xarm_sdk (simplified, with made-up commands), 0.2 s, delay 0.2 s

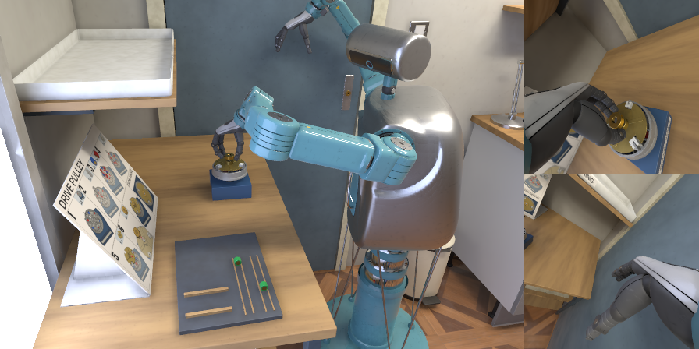R 417 -365 383, 0 0 -100, 100 0 0, 96, tips 15 -12 123, 21 106 124, 4 106 125. L 545 55 131, -1 1 -100, -98 21 1, 33, tips 15 -23 124, 24 -71 125, 7 -71 125. Base. Camera 215 1153 694, 17 -86 -48, -98 -21 2
right.set_servo_cartesian([417.5, -365.3, 383.1, -180.0, 0.0, 90.0])
right.set_gripper_position(850)
right.move_thumb(15.0, -12.0, 123.1)
right.move_index(21.2, 105.6, 124.3)
right.move_middle(4.1, 106.3, 125.3)
left.set_servo_cartesian([545.0, 55.3, 130.7, 179.3, 0.2, -102.3])
left.set_gripper_position(294)
left.move_thumb(15.2, -22.8, 124.3)
left.move_index(24.1, -70.8, 125.0)
left.move_middle(6.7, -71.4, 125.2)
base.move(0.0, 0.0, 0.0)

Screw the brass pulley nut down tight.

right.set_servo_cartesian([417.5, -365.5, 383.2, -180.0, 0.0, 90.0])
left.set_servo_cartesian([545.7, 55.2, 131.0, 179.8, 0.4, -53.9])
left.move_thumb(15.0, -23.2, 124.3)
left.move_index(24.1, -70.9, 125.0)
left.move_middle(6.8, -71.4, 125.1)
base.move(0.0, -0.1, 0.0)
